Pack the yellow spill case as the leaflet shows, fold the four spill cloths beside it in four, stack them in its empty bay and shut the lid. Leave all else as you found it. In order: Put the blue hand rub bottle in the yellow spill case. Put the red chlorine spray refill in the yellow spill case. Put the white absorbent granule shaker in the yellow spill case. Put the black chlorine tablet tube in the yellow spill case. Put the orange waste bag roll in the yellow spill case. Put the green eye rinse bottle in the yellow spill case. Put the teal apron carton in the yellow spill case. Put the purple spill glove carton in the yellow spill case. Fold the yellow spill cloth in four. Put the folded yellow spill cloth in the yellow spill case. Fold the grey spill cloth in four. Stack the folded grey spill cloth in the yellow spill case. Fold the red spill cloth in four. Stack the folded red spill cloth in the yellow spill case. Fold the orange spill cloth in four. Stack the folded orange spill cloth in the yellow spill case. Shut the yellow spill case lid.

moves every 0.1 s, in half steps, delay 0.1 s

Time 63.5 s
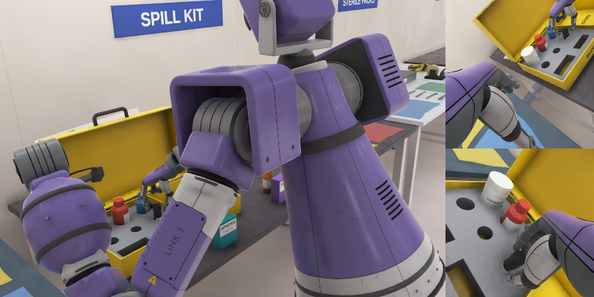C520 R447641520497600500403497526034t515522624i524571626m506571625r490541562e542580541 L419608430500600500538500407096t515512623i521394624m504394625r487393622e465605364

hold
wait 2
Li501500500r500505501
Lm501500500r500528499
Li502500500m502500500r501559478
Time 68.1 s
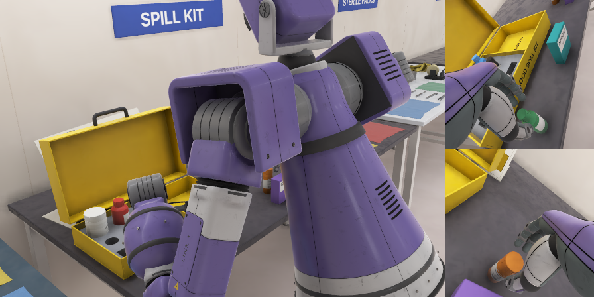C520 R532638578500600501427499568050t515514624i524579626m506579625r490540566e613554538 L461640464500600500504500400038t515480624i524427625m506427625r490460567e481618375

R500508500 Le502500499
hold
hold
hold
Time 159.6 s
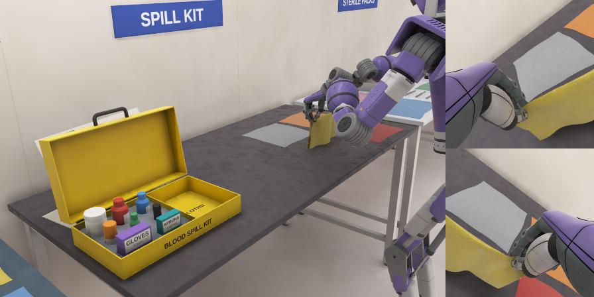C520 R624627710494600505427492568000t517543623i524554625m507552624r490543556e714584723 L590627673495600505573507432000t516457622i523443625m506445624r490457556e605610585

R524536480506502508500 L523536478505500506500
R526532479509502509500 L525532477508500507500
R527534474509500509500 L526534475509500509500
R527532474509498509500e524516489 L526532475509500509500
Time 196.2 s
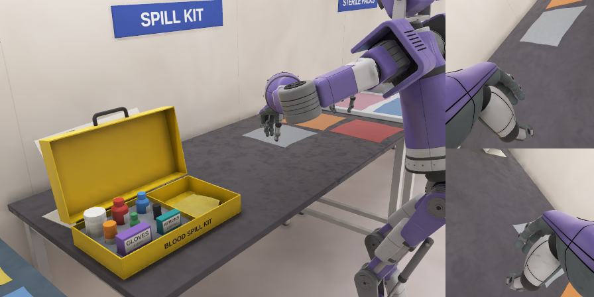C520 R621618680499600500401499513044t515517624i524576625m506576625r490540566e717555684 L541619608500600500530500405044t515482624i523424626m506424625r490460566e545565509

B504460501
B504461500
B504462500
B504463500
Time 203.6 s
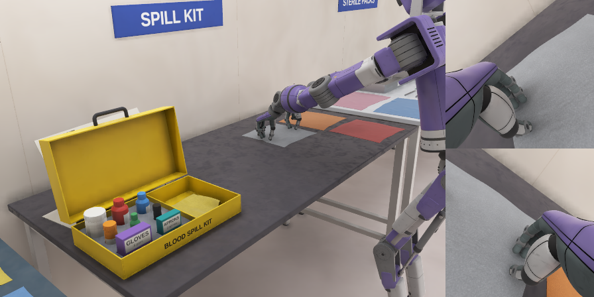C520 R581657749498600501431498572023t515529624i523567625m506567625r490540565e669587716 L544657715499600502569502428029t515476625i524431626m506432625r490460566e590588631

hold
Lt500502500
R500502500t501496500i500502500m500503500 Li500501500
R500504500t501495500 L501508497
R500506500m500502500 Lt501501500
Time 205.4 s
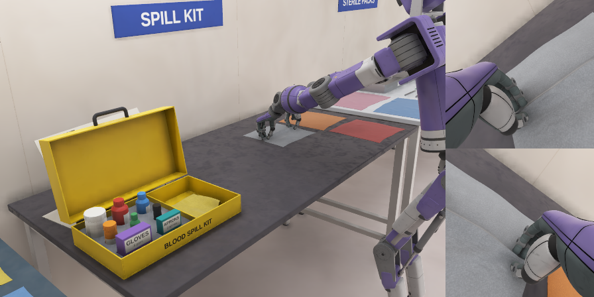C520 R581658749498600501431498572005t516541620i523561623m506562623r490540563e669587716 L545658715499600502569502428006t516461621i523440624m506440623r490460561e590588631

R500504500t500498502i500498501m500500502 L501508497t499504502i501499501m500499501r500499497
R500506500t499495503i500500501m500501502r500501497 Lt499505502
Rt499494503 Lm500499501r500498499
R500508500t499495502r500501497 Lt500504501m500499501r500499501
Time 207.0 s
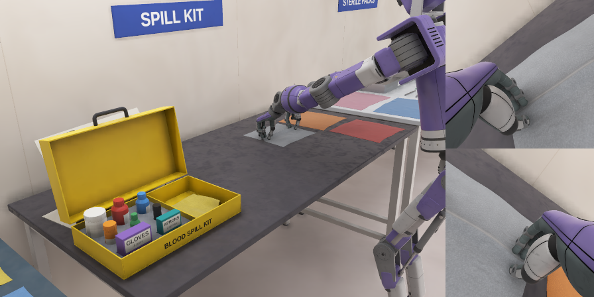C520 R581657749498600501431498572017t515532624i524564626m506564625r490540566e669587716 L545658715499600502569502428013t515466624i523438625m506438625r490460566e590588631

Rt501516495i499492498m500493497 Lt502485494i499508497m500507497r500500497
R500506500t502522492i498489497m499490496r500500497 Lt501488495i499507498r500500497
Rt502519491i498491497m499491496r500500497 Lt502483493i499509498m499508497r500500497
Rt502516493i499491497m500492497 L499508498t502482492i499510497r500500497
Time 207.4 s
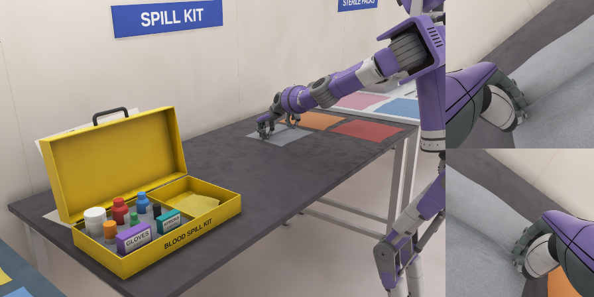C520 R581658749498600501431498572000t516544620i523557623m506558623r490540563e669587716 L545658715499600502569502428000t516457621i523443623m506444623r490460561e590588631

R501506502t502516492m500492497r500500497 Lm500508497r500499497
R501508502 Lt502484493i499509497
Rt502514494r500501497 Lt501487495i499507498m500505498r500499498
Rt501512495i499493498m500493498 Lt500490497i499506499m499504499r500499499
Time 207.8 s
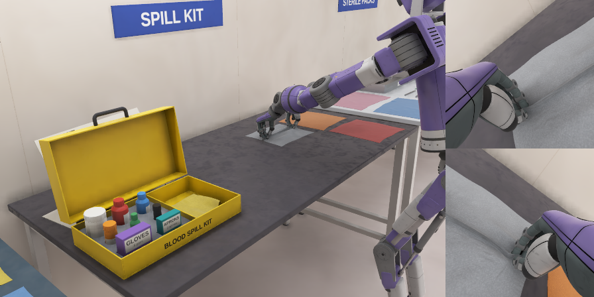C520 R581658749498600501431498572000t516545621i523557624m506557623r490540559e669587715 L544658715499600502569503428000t516458622i524444624m506446623r490459558e591588631

Rt502516493i498490497m500491497r500501498 Lt501484494i498509497m499507497r500499499
R500510500t502518492m499490496r500501499 Lr500499499
Rt502519491i498489496m499490495r500501499 Lt502479490i497512496m500510495r500499499
Rt502520491r500501499 Lt502478489i497513495
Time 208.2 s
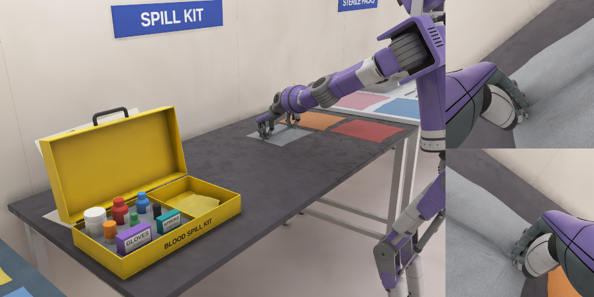C520 R581658749498600501431497572000t516545621i523556624m506556624r490542557e669587715 L544658715499600502569503428000t516458622i524444624m506446624r490458556e591588631

R502508499m500490495r500501499 Lt502477489m499510495
Ri498489496 Lm498510495
Ri498488495m500489495
Lm500510495
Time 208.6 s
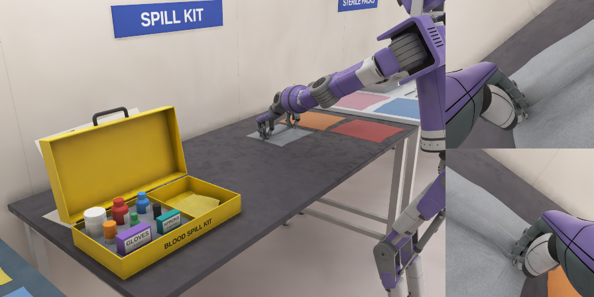C520 R581658749498600501431497572000t516545622i523557624m506556624r490543556e669587715 L545658715499600503569503428000t516458622i523444625m505447624r490457556e591588631

Rt503520490
hold
Li498514495
R501504502 L500506496
R501494502 L501496497t502476489
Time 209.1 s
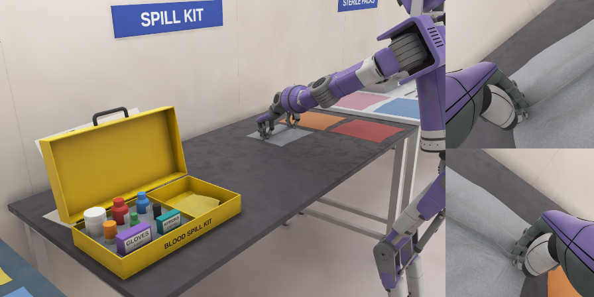C520 R581658749498600501431497572000t516545622i523557624m507556624r490543555e669587715 L544658715499600503569503428000t517458623i523444625m507447624r490457556e591588631

R500482500i498487495 L501484497m498511494
R500470500 L501470497
R502464499 L501464497t502476488i496515494
R504464498t502521490 L503462496
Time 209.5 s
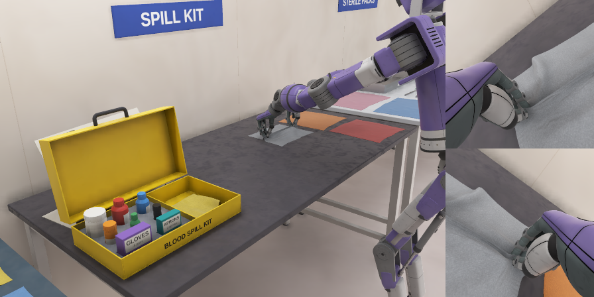C520 R581654749498600501431498572000t516545622i523557624m507556624r490543555e670586717 L545654715499600502569502428000t516457623i524444625m505447624r490457556e588588628

R504460498m498489494 L506458493
R506454495 L509450491
R510448493m499488494 L510446489m501511494
R511446490 L512444488
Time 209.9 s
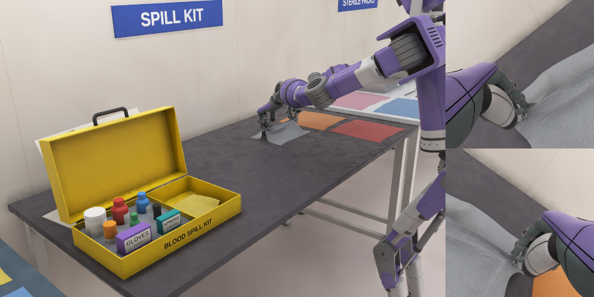C520 R582646749498600501431498572000t516545622i523557625m506556624r490543555e673583721 L546645714499600502569502428000t516457623i523444626m504447624r490457556e584587624

R511446490e519476522 L515446484
R515446489500498500500i498486495e522476523 L518448483500498500500t502475488
R518450483503496501500e527480520 L523452478501496502500e481490469
R522452481503494501500 L527454474501494502500m497512494
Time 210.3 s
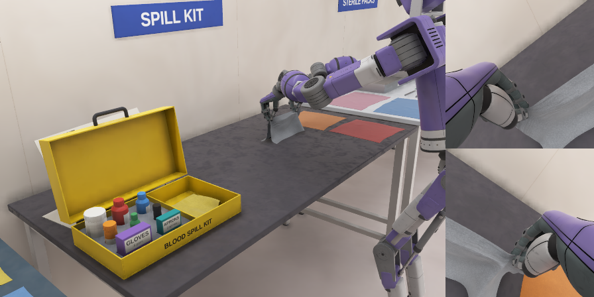C520 R584634746498600501430498572000t516545622i523557625m507556624r490543555e678579725 L549633711498600502570503428000t517457623i523444626m508447624r490457556e580585618

R524456480503494501500t502522489m498488494 L529460473501494502500
R522462481503494501500 L528468476501496502500i497516493
R519468484501496502500 L521470479501496502500
R512478488501496502500 L515478484501496502500
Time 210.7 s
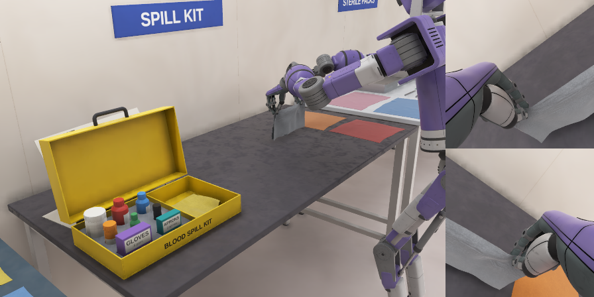C520 R589624742496600504428495569000t516545622i524556625m505555624r490543555e684576729 L555624706496600503572505431000t516457623i522444626m504448624r490457556e577584611

R508488494 L509488491
R504496498
hold
hold
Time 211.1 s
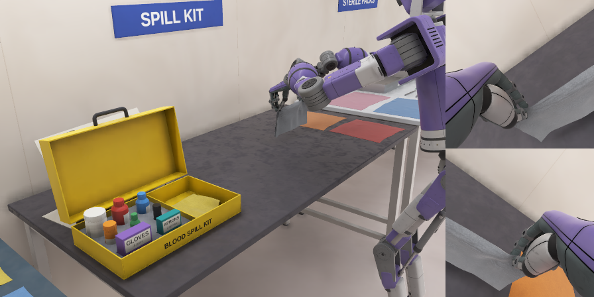C520 R591621740495600504426494567000t516545622i524556625m505555624r490543555e687575730 L557621703495600504574506433000t516457623i522444626m504448624r490457556e576584609

hold
hold
hold
hold
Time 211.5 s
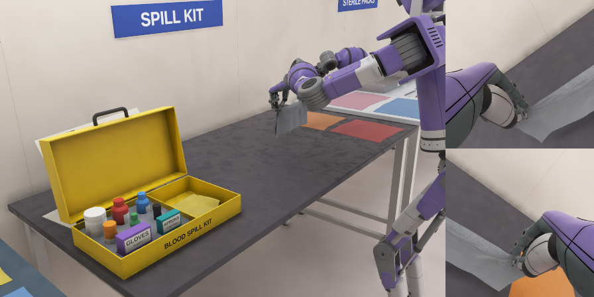C520 R591621741495600504426494567000t516545622i524556625m505555624r490543555e687575730 L557621703495600504574506433000t516457623i522444626m504448624r490457556e576584610

hold
hold
hold
hold
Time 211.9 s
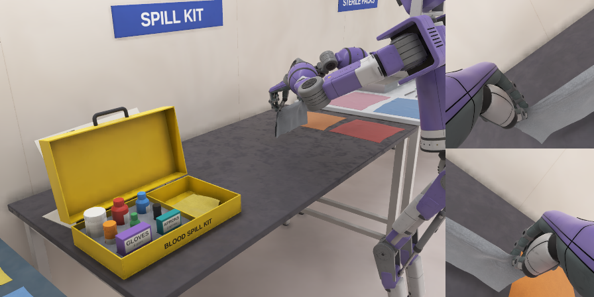C520 R591621741495600504426494567000t516545622i524556625m505555624r490543555e687575730 L557621703495600504574506433000t516457623i522444626m504448624r490457556e576584610

hold
hold
hold
hold
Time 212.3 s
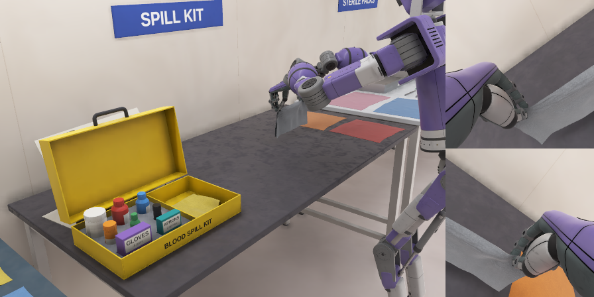C520 R591621741496600504426494567000t516545622i524556625m505555624r490543555e687575730 L557621703495600504574506433000t516457623i522444626m504448624r490457556e576584610

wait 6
R509506491 L509506491
R518514483 L518512483
R526520475 L526520476
R530522470 L531524472
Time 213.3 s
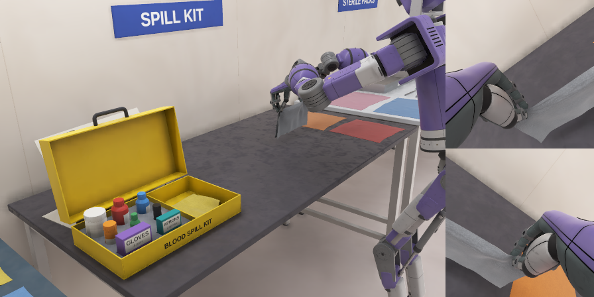C520 R592622739495600504426494567000t516545622i524556625m505555624r490543555e688576730 L559622702495600504574506433000t516457623i522444626m504448624r490457556e577585608

R531526468 L535526470502500499500
R532526469501500502500 L535526470503500501500e501514469
R532528469504500503500 L533528471504500503500
R530528470504500505500e526514499 L529528473504500505500
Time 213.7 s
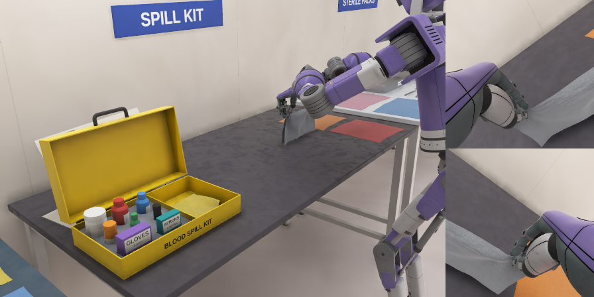C520 R599627732495600505426493567000t516545622i524556625m505555624r490543555e694579730 L566628696495600505574507433000t516457623i522444626m504448624r490457556e577589602

R527530472505500506500e525514497 L530530475505502506500
R527532474506500508500 L529532473506502508500
R527532474508500507500 L528530476508500507500
R528534476508500507500 L527532474508500507500
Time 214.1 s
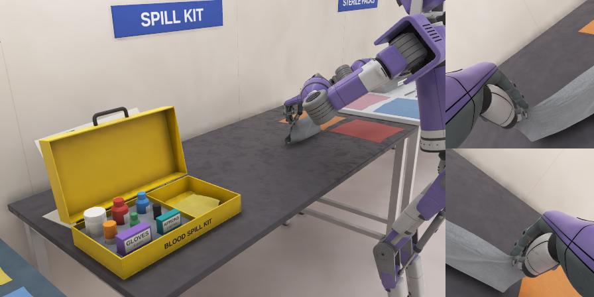C520 R605633727490599509427487567000t516545622i524556625m505555624r490543555e700583729 L572634690490599509573513433000t516457623i522444626m504448624r490457556e579593595

R526532476509500509500 L526532476509500509500
R528532476509500509500 L526532476509500509500
R527532474509500509500 L526532476509500509500
R527532474509500509500 L527532474507500510500
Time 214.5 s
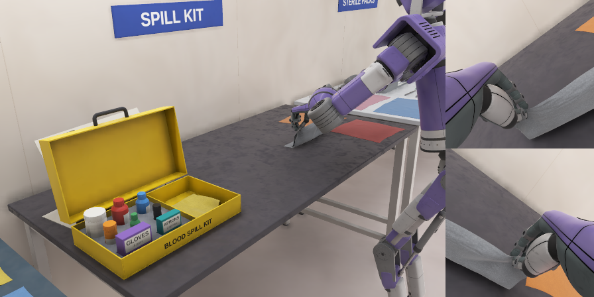C520 R610640722484598515428478566000t516545622i524556625m505555624r490543555e706588726 L577640686484598515572522434000t516457623i522444626m504448624r490457556e582598588

R526532476509500509500 L526532476507500510500
R526530476509500509500e521518488 L526530476509500509500
R525530477509500509500 L526530476509500509500
R525528477509500509500 L525528477508500507500e517512479
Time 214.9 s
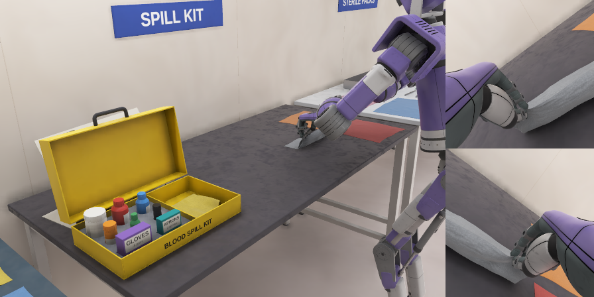C520 R616647717478595521430469564000t516545622i524556625m505554624r490543555e711593723 L583647681477595521570531435000t516457623i522444626m504448624r490457556e587603582

R526530476506500508500 L525530477508500507500e517512479
R525528477506500508500 L523528478508500507500e519514480
R523526478508500507500 L525526477506500508500e520514482
R521520479 L521518479505500506500
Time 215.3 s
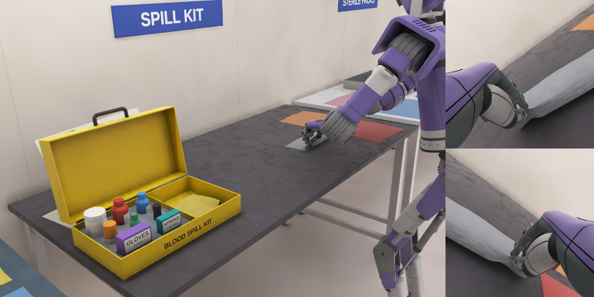C520 R621653712472592526432462563000t516545622i524556625m505554624r490543555e715597720 L588652676472592526568538437000t516457623i522444626m504448624r490457556e591606577

R518514483504500503500 L518514483
R514508487501500502500 L514508487
R510504493
hold
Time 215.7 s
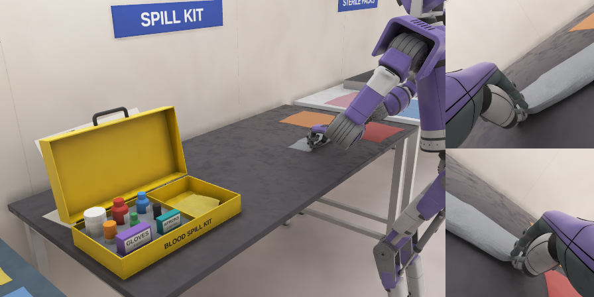C520 R624655708469591529433458561000t516545622i524556625m505554624r490543555e717599717 L591655672469591529567542438000t516457623i522444626m504448624r490457556e593607574

L500500500
hold
Lt503476488
R500496500t501515493i498491496m500493496r500499502 L502498499t502483492i500512495m501506496r500501502
R502494499t500501499i499497499m501499499r500499505 L502494499t500496498i501505498m502500499r500501505
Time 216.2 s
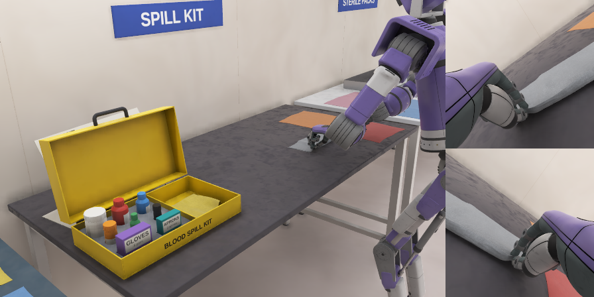C520 R625656708469591529433458561000t516545622i524556625m505554624r490543556e718599717 L592655672469591528567542438000t516457623i522444626m504448624r490457556e593608574

R502492499t499486502i500508500m501509501r500498509 L502492499t499511501i501494499m502490501r500500507
R502492499t499490502i500503500m501505501r500498508 L502492499t498508502i500498500m501495502r500500507
R500492500t499486502i500508501m501509502r500499505 L499492498t498513502i500492501m501491502r500501505
R500492500t499488501i500509501m500509501 L499492498t499512500i500490500m500489500r500502503
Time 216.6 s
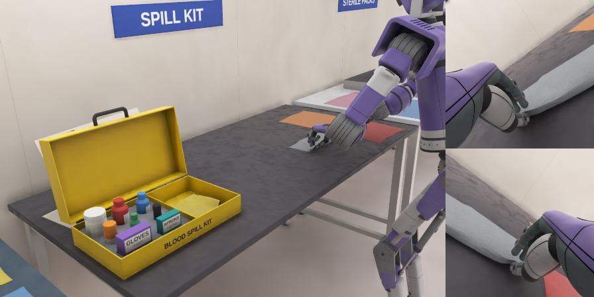C520 R625654708469591529433458562011t515534624i524561625m506561625r490540565e718599718 L592654672470591529567542438009t515465624i523441625m506441625r490458564e593607574

Rt500491500i500508500m500508500 Li500491500
Lm500495500
Lt501502500
hold
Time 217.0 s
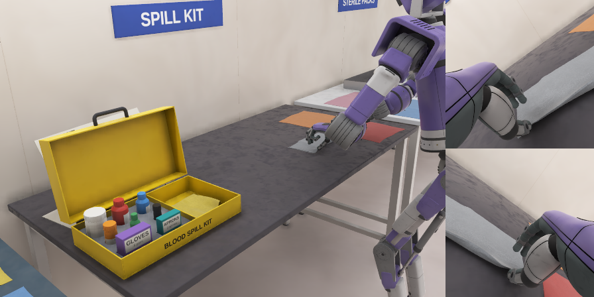C520 R625653708469591529433458562030t515524624i524569625m506569625r490540566e719599718 L592653672469591528567542438030t515476624i524431626m507431625r490460566e593607574

R500498500t500498500i500503500m500502500 L500498500t500502501i500498500m500498500
R498492501499498498500t500497500m500503500 L499492503497502499500t500507501i500493500m500493500
R497482504496496495500 L495482504496506497500t500507500i500493500
R495470504494492492500 L494470505493512494500
R494460507490488489500 L494464505491516491500
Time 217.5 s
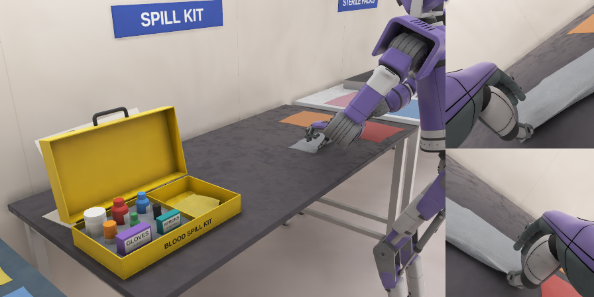C520 R625651708471592526431461561036t515522624i524572625m506572625r490540566e719597719 L592651672471592528565540436043t515482625i524425626m507424626r490460566e592606574

R498456514490486489500e505452533 L495462509489518492500
R501456522491484486500 L497468512489522492500
R510458531493480486500 L499478516491526495500e467464505
R516456539493478486500 L502488519492530497500e469466508
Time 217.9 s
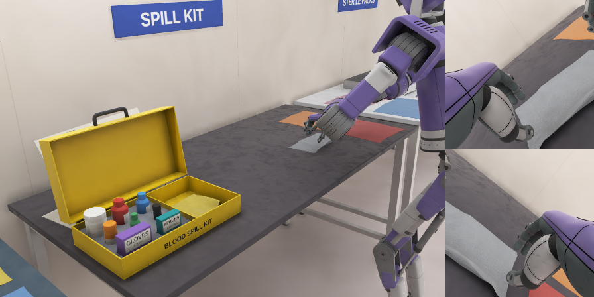C520 R625642711477596518422471555036t515521624i524572625m506572625r490540566e720588725 L591643674481595524557531424044t515483624i524424626m507424626r490460566e585600574

R520454546493476486500 L504494522492532497500e472468511
R522454547493474486500 L505496524492532497500
R523454549493474486500 L505494524493534499500
R523458549493474486500 L507496523493534499500
